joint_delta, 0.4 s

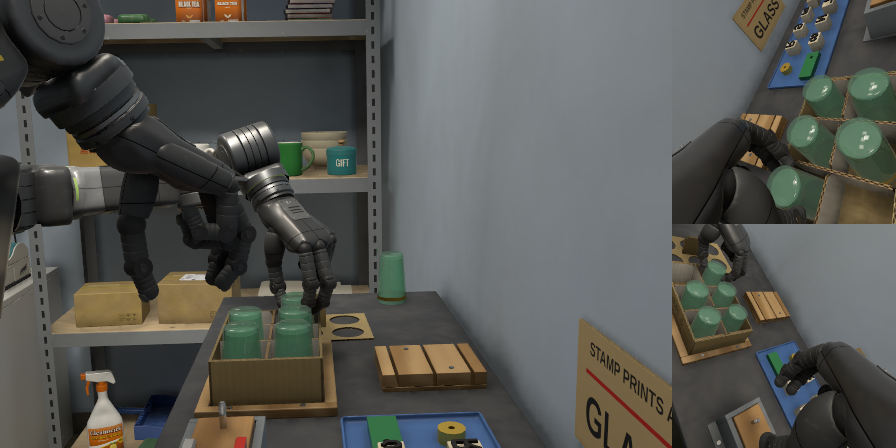R joints 105 69 -56 120 99 -86 18, 437 -247 194, 0 0 -100, 81 59 0, 47, tips 15 16 124, 24 78 126, 6 78 126, -10 40 66, -21 39 60. L joints 101 40 -75 111 77 -70 28, 517 64 82, 0 -1 -100, -71 70 0, 37, tips 14 -19 124, 24 -70 125, 6 -71 125, -10 -43 56, -22 -42 50. Torso joints 146. Base. Camera 552 -802 328, 2 99 -16, 100 -3 -2

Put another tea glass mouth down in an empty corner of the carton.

R500500500500500500500501t500500500i500500500m500500500r500500499l500500500 L505500504499506495499511t500506500i500493500m500492500r500501502l500501501 B500500500
